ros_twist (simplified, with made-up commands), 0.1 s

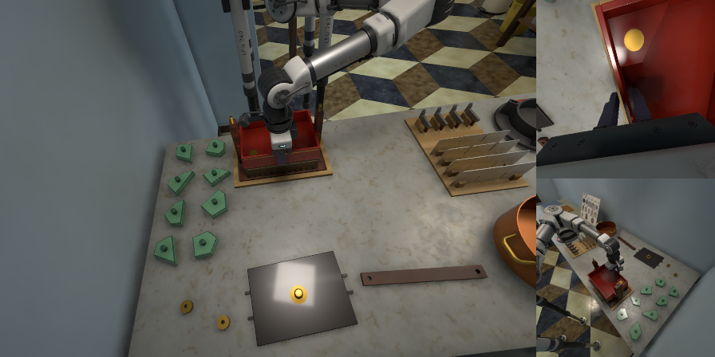R 607 -77 93, 0 0 -100, -100 -1 0, 24. Base. Camera 1039 -104 623, -56 -2 -83, 9 99 -9

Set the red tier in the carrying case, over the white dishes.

twist: {linear: {x: 0.000, y: 0.000, z: 0.000}, angular: {x: 0.00, y: 0.00, z: 0.00}}
gripper: {position: 0.030}
cmd_vel: {linear: {x: 0.000, y: 0.000}, angular: {z: 0.00}}
